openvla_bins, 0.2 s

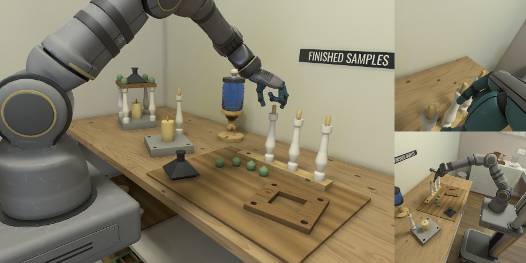R 211 -77 814, 19 76 63, 87 16 -46, 25, tips 12 13 104, 13 65 105, 6 37 62. Base. Camera 1199, 2 -95 -30

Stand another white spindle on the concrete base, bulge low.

129 131 132 128 128 128 81 128 128 128 128 128 128 128 128 128 128 128 128
